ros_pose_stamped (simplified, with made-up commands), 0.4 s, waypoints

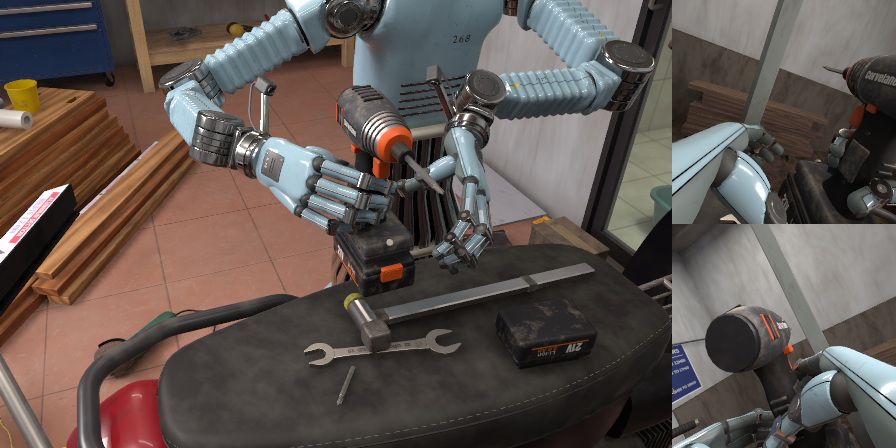R 544 -319 221, 12 93 -35, 98 -4 22, 36, tips 17 63 127, 24 116 128, 6 116 127, -11 117 123, -28 114 106. L 562 -271 167, -7 -85 -51, -100 5 6, 108, tips 16 -11 120, 25 -170 118, 7 -170 118, -11 -171 113, -28 -167 90. Camera 1139 -594 598, -78 29 -55, 35 94 0
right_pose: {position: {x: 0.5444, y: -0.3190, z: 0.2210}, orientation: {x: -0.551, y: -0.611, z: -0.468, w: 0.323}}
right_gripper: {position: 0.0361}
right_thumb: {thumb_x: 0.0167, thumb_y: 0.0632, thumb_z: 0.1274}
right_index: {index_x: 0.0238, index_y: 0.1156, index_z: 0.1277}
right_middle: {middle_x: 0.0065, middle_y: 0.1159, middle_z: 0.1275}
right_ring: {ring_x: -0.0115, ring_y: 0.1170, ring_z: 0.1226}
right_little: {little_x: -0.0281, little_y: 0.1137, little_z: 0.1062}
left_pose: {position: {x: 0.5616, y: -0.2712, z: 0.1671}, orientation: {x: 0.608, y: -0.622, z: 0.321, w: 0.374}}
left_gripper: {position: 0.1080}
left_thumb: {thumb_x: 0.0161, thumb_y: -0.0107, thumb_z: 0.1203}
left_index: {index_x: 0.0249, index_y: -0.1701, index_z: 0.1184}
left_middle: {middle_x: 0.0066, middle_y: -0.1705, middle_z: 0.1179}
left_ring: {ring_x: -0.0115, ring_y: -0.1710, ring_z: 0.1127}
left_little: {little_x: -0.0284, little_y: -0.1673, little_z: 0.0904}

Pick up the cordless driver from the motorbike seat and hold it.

right_pose: {position: {x: 0.5446, y: -0.3187, z: 0.2235}, orientation: {x: -0.550, y: -0.612, z: -0.468, w: 0.321}}
right_gripper: {position: 0.0205}
right_thumb: {thumb_x: 0.0179, thumb_y: 0.0752, thumb_z: 0.1256}
right_index: {index_x: 0.0235, index_y: 0.1055, index_z: 0.1260}
right_middle: {middle_x: 0.0065, middle_y: 0.1100, middle_z: 0.1249}
right_ring: {ring_x: -0.0113, ring_y: 0.1140, ring_z: 0.1224}
right_little: {little_x: -0.0283, little_y: 0.1132, little_z: 0.1062}
left_pose: {position: {x: 0.5581, y: -0.3055, z: 0.1473}, orientation: {x: 0.609, y: -0.621, z: 0.322, w: 0.372}}
left_thumb: {thumb_x: 0.0160, thumb_y: -0.0095, thumb_z: 0.1198}
left_index: {index_x: 0.0249, index_y: -0.1701, index_z: 0.1185}
left_middle: {middle_x: 0.0065, middle_y: -0.1706, middle_z: 0.1182}
left_ring: {ring_x: -0.0114, ring_y: -0.1703, ring_z: 0.1128}
left_little: {little_x: -0.0280, little_y: -0.1674, little_z: 0.0909}
